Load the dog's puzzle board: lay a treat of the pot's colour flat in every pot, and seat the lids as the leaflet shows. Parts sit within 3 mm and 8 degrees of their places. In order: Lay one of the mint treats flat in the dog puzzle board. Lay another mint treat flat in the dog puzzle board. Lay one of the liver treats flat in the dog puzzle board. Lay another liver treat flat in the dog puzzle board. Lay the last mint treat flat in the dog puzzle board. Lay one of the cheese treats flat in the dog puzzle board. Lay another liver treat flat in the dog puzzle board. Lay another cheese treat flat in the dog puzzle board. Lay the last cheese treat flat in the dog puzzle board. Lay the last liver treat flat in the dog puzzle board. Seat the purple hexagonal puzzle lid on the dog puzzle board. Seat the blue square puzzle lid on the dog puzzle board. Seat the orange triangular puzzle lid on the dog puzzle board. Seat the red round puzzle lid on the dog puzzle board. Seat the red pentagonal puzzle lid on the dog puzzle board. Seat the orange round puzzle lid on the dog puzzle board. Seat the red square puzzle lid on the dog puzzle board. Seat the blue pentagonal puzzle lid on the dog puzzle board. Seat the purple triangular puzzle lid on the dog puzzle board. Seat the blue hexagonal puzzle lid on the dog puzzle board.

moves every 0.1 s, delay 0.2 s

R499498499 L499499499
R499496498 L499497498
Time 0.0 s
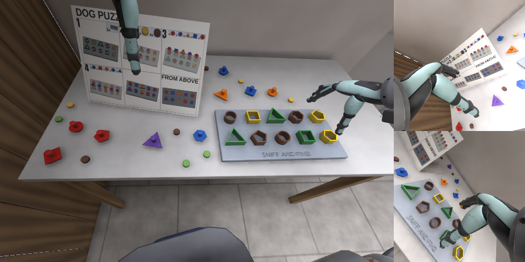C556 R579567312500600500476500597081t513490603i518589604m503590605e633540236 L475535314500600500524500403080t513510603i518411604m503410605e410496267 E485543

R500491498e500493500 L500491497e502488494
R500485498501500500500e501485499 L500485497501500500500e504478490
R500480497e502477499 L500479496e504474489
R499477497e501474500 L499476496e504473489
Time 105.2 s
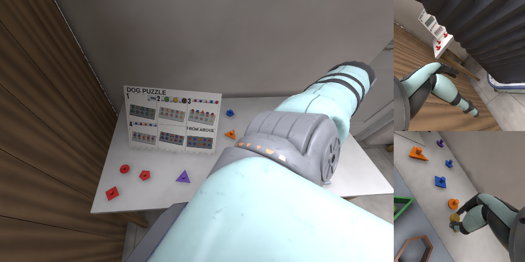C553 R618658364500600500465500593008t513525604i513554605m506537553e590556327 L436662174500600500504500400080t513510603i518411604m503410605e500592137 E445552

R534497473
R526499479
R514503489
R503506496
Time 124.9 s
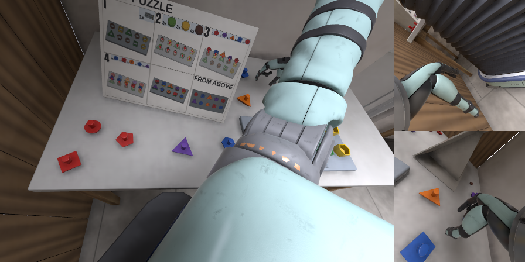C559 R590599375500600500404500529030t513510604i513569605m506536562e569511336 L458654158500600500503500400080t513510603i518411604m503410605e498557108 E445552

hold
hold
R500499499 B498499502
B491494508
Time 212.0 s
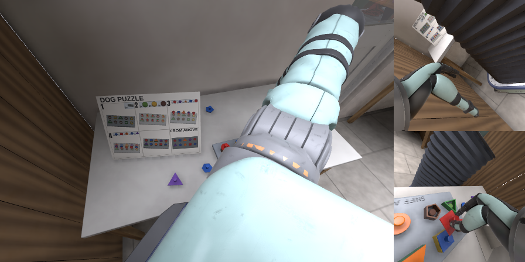C553 R567644348500600500424500435005t513527604i513551605m505538553e572532343 L437662174500600500504500400080t513510603i518411604m503410605e464565110 E445552

R553503502500506499500
R552506499500506499500
R550509497500506499500
R540515496500506499500e511535492 Le501500500
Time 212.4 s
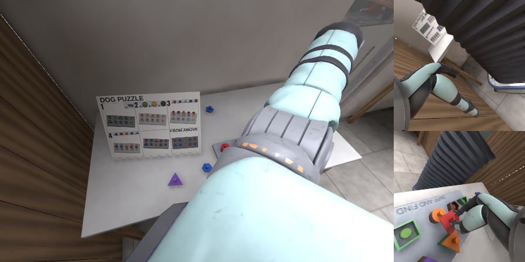C553 R591645349499600500419499442005t513527604i513551605m505538553e577541341 L437661174500600500504500400080t513510603i518411604m503410605e464565110 E445552

R528519496501505499500
R513516497
R503510499500501499500
R498505499
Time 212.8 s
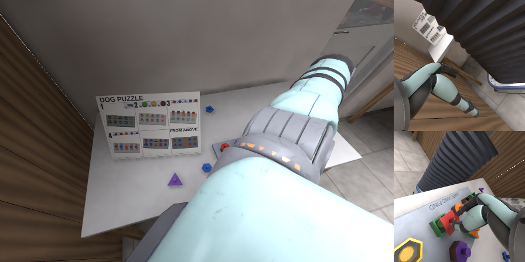C553 R604652348499600500415500448005t513527604i513551605m505538553e581555337 L437661174500600500504500400080t513510603i518411604m503410605e464565110 E445552

hold
hold
hold
hold
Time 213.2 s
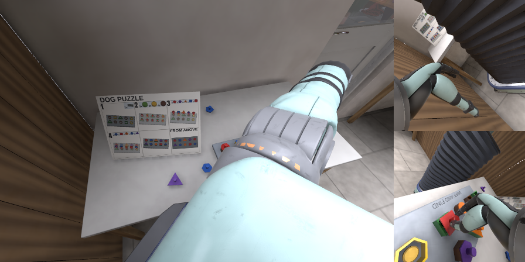C553 R604654347500600500415500448005t513527604i513551605m505538553e581557337 L437661174500600500504500400080t513510603i518411604m503410605e464565110 E445552

hold
hold
R498498500
R497498500
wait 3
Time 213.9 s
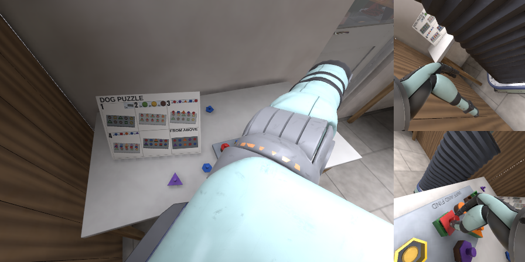C553 R603654348500600500415500448005t513527604i513551605m505538553e581556337 L437661174500600500504500400080t513510603i518411604m503410605e464565110 E445552

R499500499500499500500
R498502499500498500500
R498504500500498500500
R499505500
R499505499
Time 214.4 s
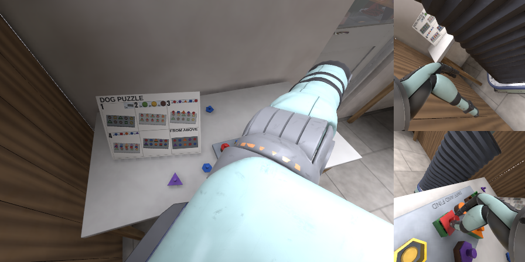C553 R603655347500600500416500446005t513527604i513551605m505538553e581558337 L437661174500600500504500400080t513510603i518411604m503410605e464565110 E445552

R499505499t500514495
hold
hold
hold
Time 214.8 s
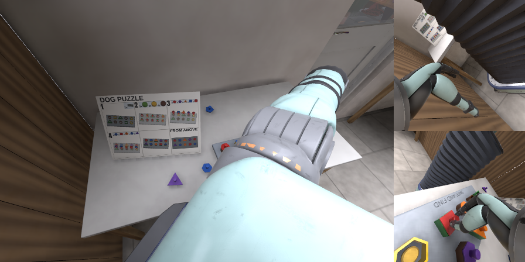C553 R603658347500600500416500446005t513527604i513551605m505538553e581560336 L437661174500600500504500400080t513510603i518411604m503410605e464565110 E445552

Rt501511497i502490497
R498498500t500504499i500497499
Rt500499500i500501500
Rt500499500i500501500
R499499500t500498500i500502500
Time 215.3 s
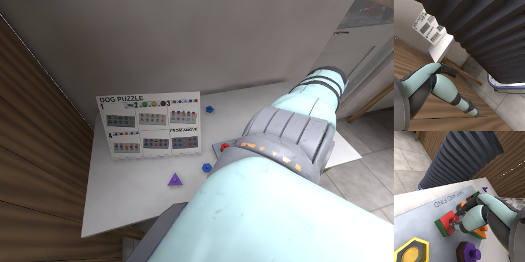C553 R603657347500600500416500446006t513526604i513552605m505538553e581560336 L437661174500600500504500400080t513510603i518411604m503410605e464565110 E445552

Rt500498500i500502500
R499497500t500495500i500506500m500500501
R499494500500501500500t500490500i500511500m500500502
R499485500500508500500m500499506
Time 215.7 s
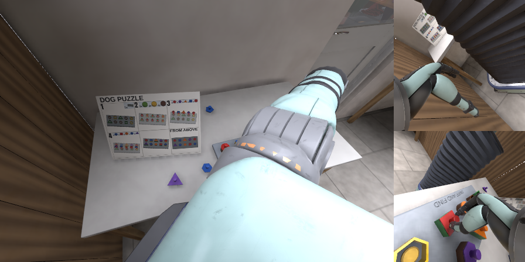C553 R603657347500600500416500446011t513523604i513555605m505538553e581560337 L437661174500600500504500400080t513510603i518411604m503410605e464565110 E445552

R498477502500515500500m500499507
R494474512500517500500m500499506
R487477524500517500500m500500504
R479487533500518500500
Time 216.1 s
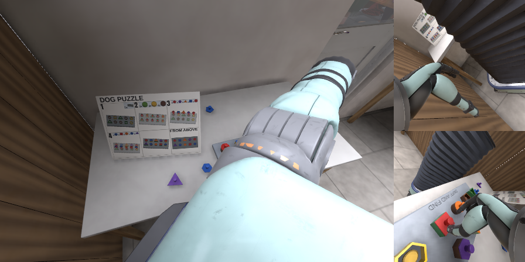C553 R602649350500600500407500462023t513515604i513564605m505536560e581552338 L437661174500600500504500400080t513510603i518411604m503410605e464565110 E445552

R472496538500518500500
R469501539500517500500m500500501
R467503537500517500500
R465503535501518500500
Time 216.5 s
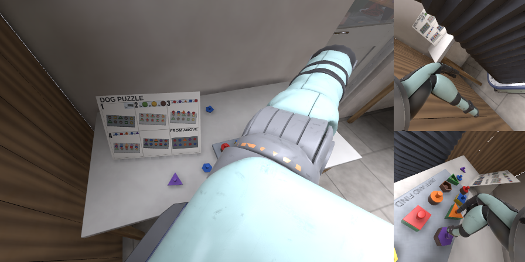C553 R592647365500600500401500488024t513514604i513564605m505536562e578549340 L437661174500600500504500400080t513510603i518411604m503410605e464565110 E445552

R464503534501518500500
R463503532500517500500
R461503532500517500500
R460503532501517500500
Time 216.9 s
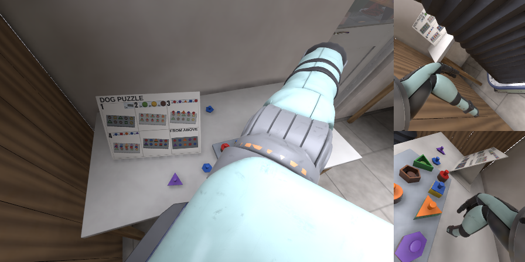C553 R577649381500600499401501515024t513514604i513564605m505536562e574549343 L437661174500600500504500400080t513510603i518411604m503410605e464565110 E445552

R460503530501517500500
R461502529501517500500
R460502528501516500500
R459503528501516500500
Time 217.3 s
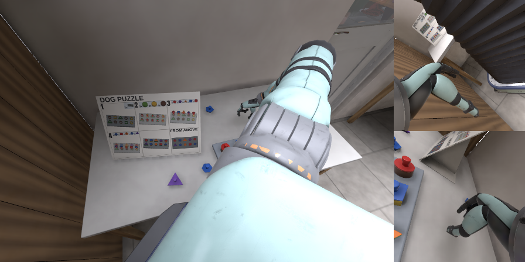C553 R560651394500600500408500540024t513514604i513564605m505536562e570549346 L437661174500600500504500400080t513510603i518411604m503410605e464565110 E445552

R458503528501516500500e483507510
R459503528500516500500
R459503528500516500500
R459504527501516499500
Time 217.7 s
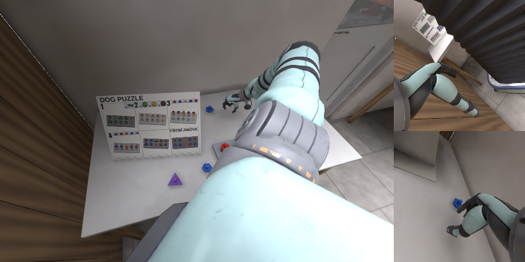C553 R542653407500600499421500561024t513514604i513564605m505536562e563553350 L437661174500600500504500400080t513510603i518411604m503410605e465565110 E445552

R461506527501516499500
R468509525501515500500
R476511521501514500500
R488510514501509499500
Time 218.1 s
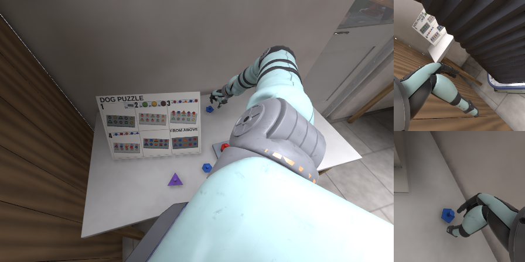C553 R526656419499600499438500578024t513514604i513564605m505536562e551559354 L437661174500600500504500400080t513510603i518411604m503410605e465565110 E445552

R496507508
hold
R501500500
hold
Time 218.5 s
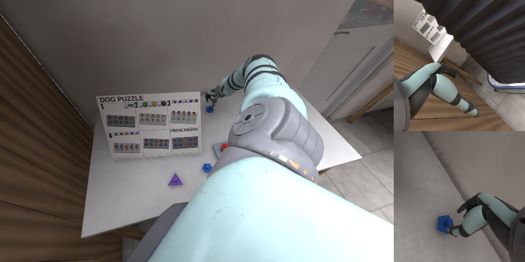C553 R523660423500600500444500583024t513514604i513564605m505536562e545564355 L437661174500600500504500400080t513510603i518411604m503410605e465565110 E445552

hold
hold
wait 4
R501508499t500506500i500495500
R501517500t500511500i500489500
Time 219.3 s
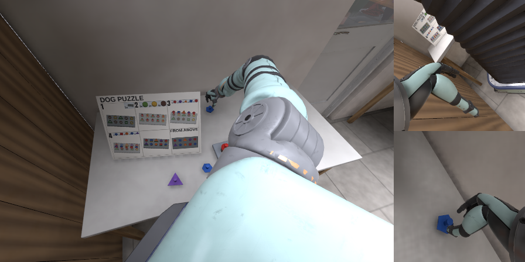C553 R523660423500600500444500583024t513514604i513564605m505536562e545564355 L437661174500600500504500400080t513510603i518411604m503410605e465565110 E445552

R500515501t500512500i500488500
R499508500500500500500t500511500i500488500
R500503499t500501499i500498499
Rt501505498i501494498m500500499
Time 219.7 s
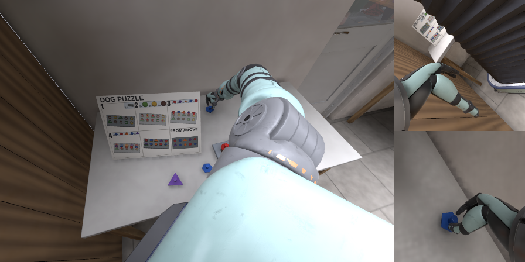C553 R523666423500600500444500583008t513524604i513554605m505536562e542572353 L437661174500600500504500400080t513510603i518411604m503410605e465565110 E445552

R500500500t501511496i502489496m500500497
Rt501514496i502487496
Rm500500497
Rm500500497
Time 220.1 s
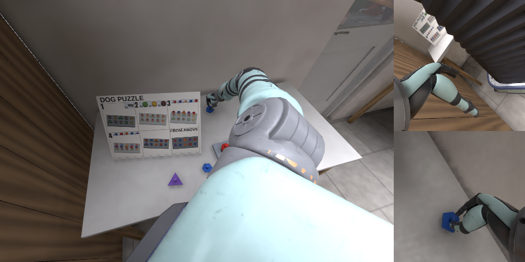C553 R524667423500600500444500583005t513526604i513551605m505537561e541573353 L437661174500600500504500400080t513510603i518411604m503410605e465565110 E445552

R500497500
R500486499500496500500m500500497
R502475497500492500500
R512471487500491500500
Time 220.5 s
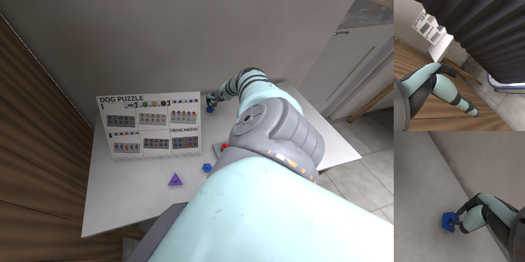C553 R524666423500600500443500582005t513527604i513551605m505537557e543570354 L437661174500600500504500400080t513510603i518411604m503410605e465565110 E445552

R522471475500490500500m500500498
R529476465499490501500
R532482460499490501500
R532486457499490500500m500501498
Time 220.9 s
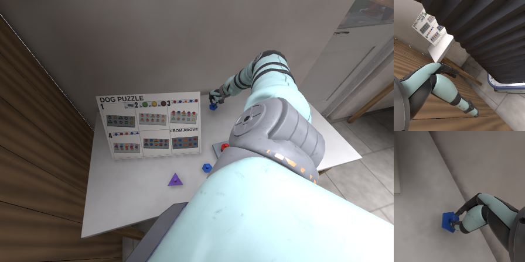C553 R530655416500600501433500574005t513527604i513551605m505537555e558554352 L437661174500600500504500400080t513510603i518411604m503410605e465565110 E445552

R530488455499490500500
R528489453499490501500
R527490452499490501500
R525492451500490500500
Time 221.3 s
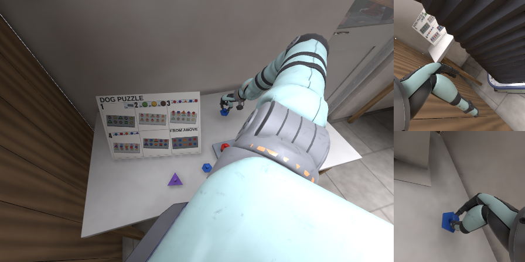C553 R544649397500600500423500563005t513527604i513551605m505538553e570542346 L437661174500600500504500400080t513510603i518411604m503410605e464565110 E445552

R523493449499490500500
R521494448499490500500
R519495448499491500500
R517496448499491500500
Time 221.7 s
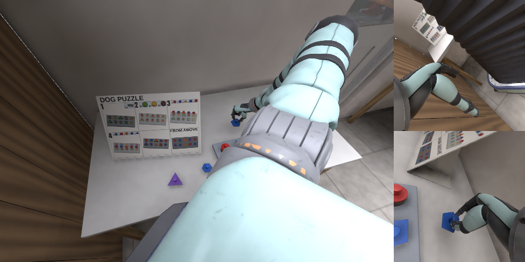C553 R554646376500600500414500551005t513527604i513551605m505538553e573533343 L437661174500600500504500400080t513510603i518411604m503410605e464565110 E445552

R514497447499490501500
R512501446499490501500
R509505448499491500500
R505512457499491500500
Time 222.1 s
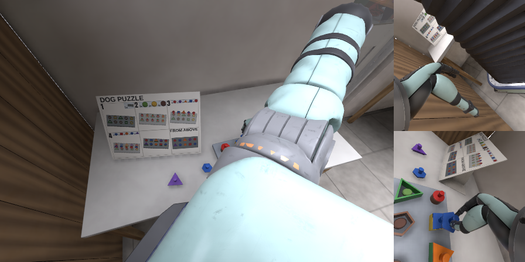C553 R561645353500600500408500539005t513527604i513551605m505538553e574531342 L437661174500600500504500400080t513510603i518411604m503410605e465565110 E445552

R502517470499491500500
R501515485
R499510496e500511502
R498504500e500506501
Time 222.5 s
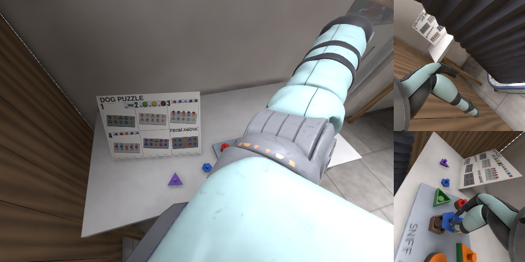C553 R564652337500600500404500527005t513527604i513551605m505538553e577537341 L437661174500600500504500400080t513510603i518411604m503410605e464565110 E445552

Re499501501
hold
R499499500
hold
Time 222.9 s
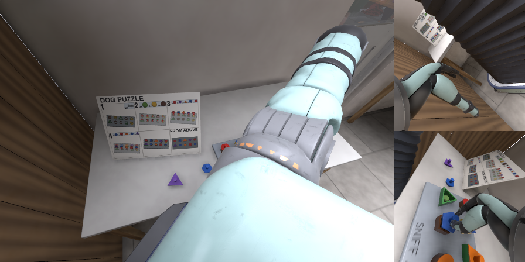C553 R563654336500600500404500527005t513527604i513551605m505538553e577539341 L437662174500600500504500400080t513510603i518411604m503410605e464565110 E445552

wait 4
R498499501
hold
hold
hold
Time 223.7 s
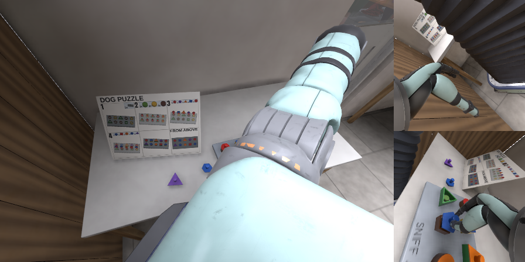C553 R563654336500600499404500527005t513527604i513551605m505538553e577539341 L437662174500600500504500400080t513510603i518411604m503410605e464565110 E445552

R498500501t502513496
R497502502501499500500
R498504501
R499505500
R499505501
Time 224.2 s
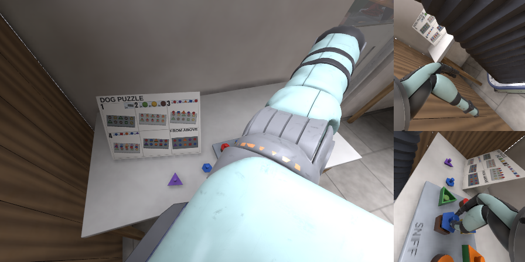C553 R563655337500600500403500526005t513527604i513551605m505538553e577541341 L437662174500600500504500400080t513510603i518411604m503410605e464565110 E445552

R499505501
hold
R499504501
hold
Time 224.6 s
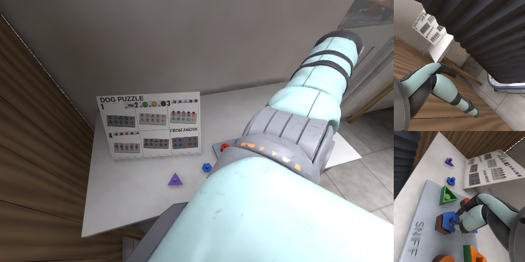C553 R563657337500600501403500526005t513526604i513551605m505538553e578542342 L437662174500600500504500400080t513510603i518411604m503410605e465565111 E445552

hold
R498503501
R497502501
R498502500
R499502499
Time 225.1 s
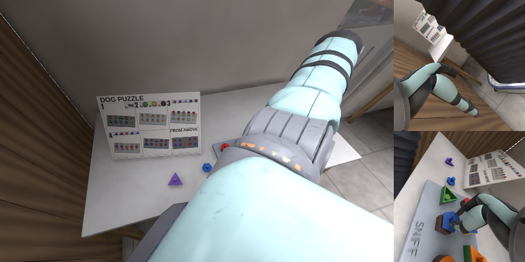C553 R563656337500600501403500526006t513526604i513550605m505538553e577541342 L437662174500600500504500400080t513510603i518411604m503410605e464565111 E445552

hold
R500502499
R501502500
R501502501
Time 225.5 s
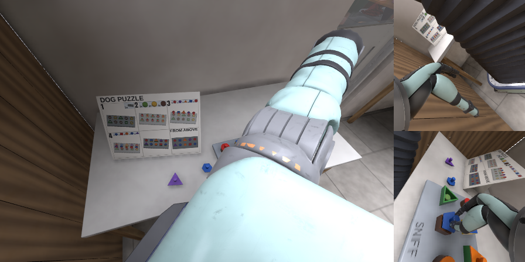C553 R563656337500600501403500526006t513526604i513550605m505538553e577541341 L437662174500600500504500400080t513510603i518411604m503410605e464565111 E445552

hold
R500502503
R498501503
R497501503
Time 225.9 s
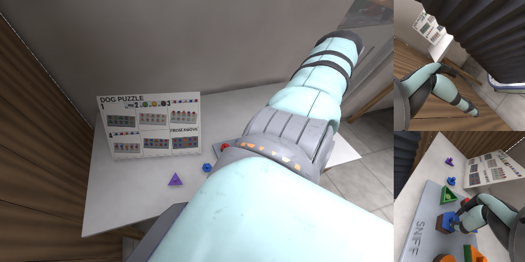C553 R563657337500600500403500526006t514526604i513550605m505538553e577542341 L437662174500600500504500400080t513510603i518411604m503410605e464565111 E445552

R498503502
R498504500
hold
Ri501491497
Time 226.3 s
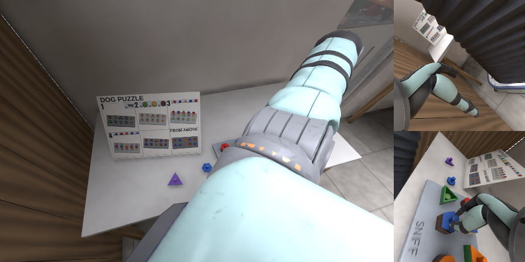C553 R563657337500600501403500526006t514525604i514549604m505538553e577542342 L437662174500600500504500400080t513510603i518411604m503410605e464565111 E445552

hold
hold
R498494501
R499487500
R500487500
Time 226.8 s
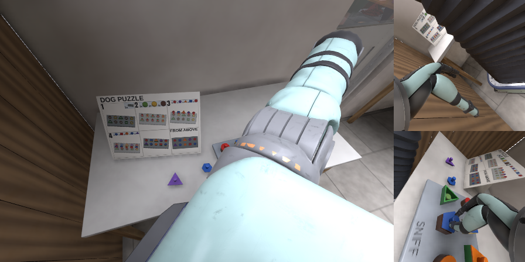C553 R563656337500600500403500526006t513525604i513550604m505538553e577541341 L437662174500600500504500400080t513510603i518411604m503410605e464565111 E445552

R499491500
R499495500
hold
hold
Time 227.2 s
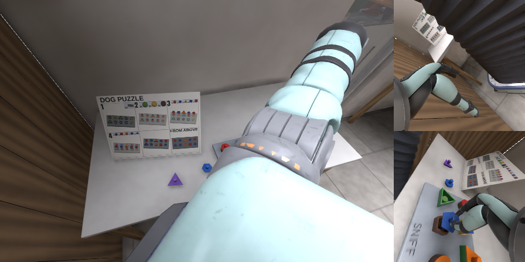C553 R563652337500600500403500526005t514526604i513551605m505538553e576538341 L437662174500600500504500400080t513510603i518411604m503410605e465565110 E445552

hold
hold
R500503500500498499500
R501508499500496499500
R501509500500496500500
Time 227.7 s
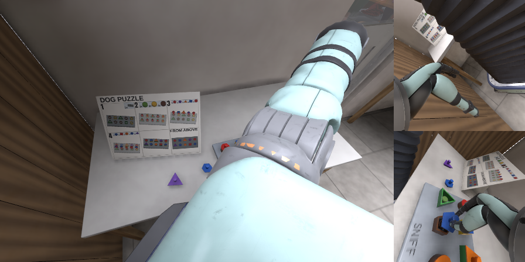C553 R563653336500600500403500525005t514526604i513551605m505538553e577538341 L437662174500600500504500400080t513510603i518411604m503410605e464565110 E445552

R499507500
R499505500
R499504500
hold
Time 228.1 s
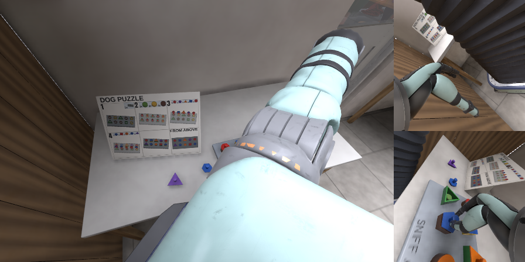C553 R563657336500600500402500521005t514527604i513551605m505538553e577542341 L437662174500600500504500400080t513510603i518411604m503410605e464565110 E445552

hold
R499499500
hold
Rt500510497i501491497
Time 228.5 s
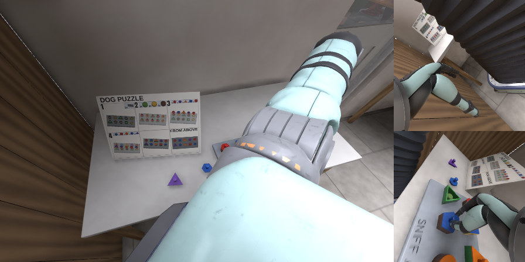C553 R564658336500600500402500521005t513527604i513551605m505538553e578543341 L437662174500600500504500400080t513510603i518411604m503410605e464565110 E445552

Rt500503499i500497499
R499498500t500499500i500501500
Rt500499500i500501500
Rt500498500i500501500
Rt500498500i500502500
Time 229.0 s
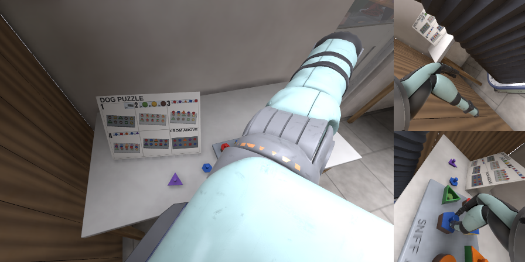C553 R563658336500600500402500521008t513525604i513553605m505538553e578542341 L437662174500600500504500400080t513510603i518411604m503410605e464565110 E445552

Rt500494500i500506500m500500501
R499497501t500490500i500510500m500500502
R499495501i500509500m500498506
R499486500499503500500m500498506
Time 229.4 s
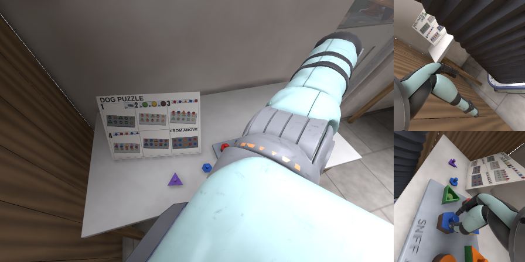C553 R563657336500600500402500521016t513520604i513559605m505538553e578542341 L437662174500600500504500400080t513510603i518411604m503410605e464565110 E445552

R497477499499505500500m500499506
R484475496500505500500m500501504
R469479492500505500500m500501503
R456491490500506500500
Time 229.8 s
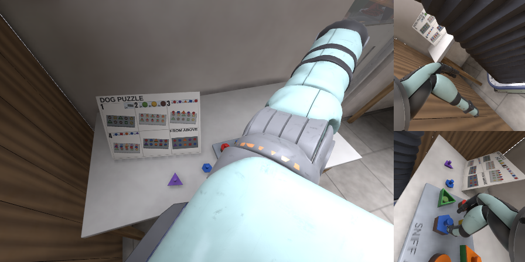C553 R561650336500600500404500527023t513514604i513564605m505536561e575535341 L437661174500600500504500400080t513510603i518411604m503410605e464565110 E445552

R449503488500506500500
R448509487500505500500
R448512487500505500500
R448512487500505500500
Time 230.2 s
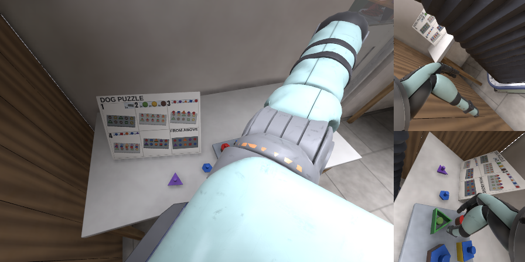C553 R541650331501600500406501535024t513514604i513564605m505537562e575536343 L437662174500600500504500400080t513510603i518411604m503410605e465565110 E445552

R449512487500505500500
R449511487500506500500
R448509486500506500500
R448506485500505500500
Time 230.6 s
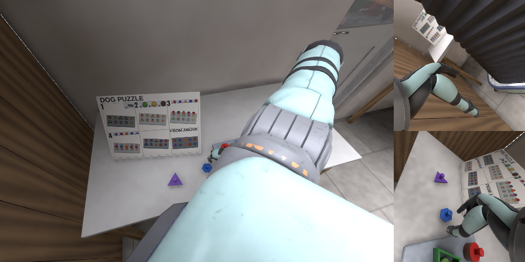C553 R518656325500600500410500543024t513514604i513564605m505537562e573553344 L437662174500600500504500400080t513510603i518411604m503410605e464565110 E445552

R448504484500505500500
R449502484500506500500
R450501484500506500500
R456500486500505500500
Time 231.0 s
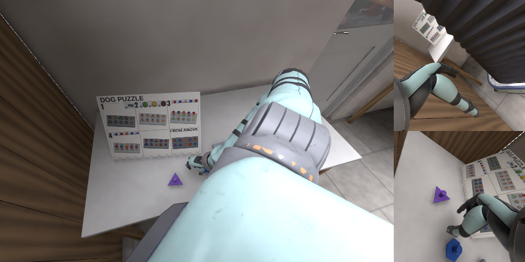C553 R495658318501600500414501551024t513514604i513564605m505537562e563572346 L437662174500600500504500400080t513510603i518411604m503410605e465565110 E445552

R464499489500505500500
R479502496
R492504502
R498503503
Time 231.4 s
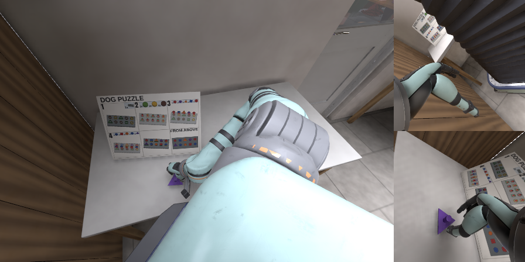C553 R480659314501600500417501556024t513514604i513564605m505537562e552585345 L437662174500600500504500400080t513510603i518411604m503410605e465565110 E445552

hold
hold
hold
hold
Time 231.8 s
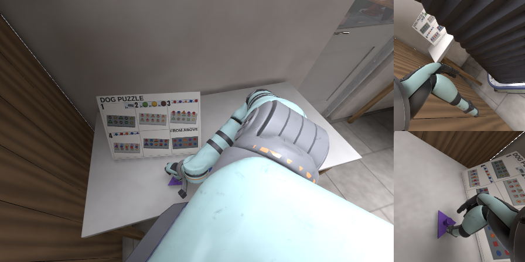C553 R479660315501600500417501556024t513514604i513564605m505537562e551585345 L437662174500600500504500400080t513510603i518411604m503410605e465565110 E445552

R500508500t500505500i500495500
R500517500t500511500i500489500
R501515501t500512500i500488500
R501508501500500501500t500511500i501488500
R500503500t499508500i500495500
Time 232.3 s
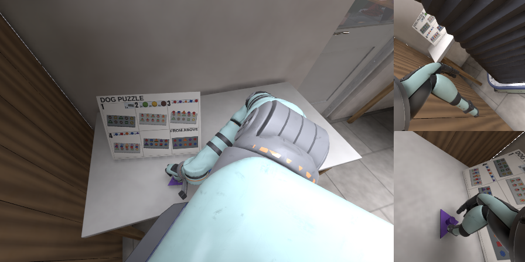C553 R480665315501600500417501556014t513521604i513557605m505537562e551588343 L437662174500600500504500400080t513510603i518411604m503410605e465565110 E445552

R500501500t500498500i500499500
Rt501503498i501494497m500500499
Rt502509497i502488496m500500497
Rt501514496i502486495
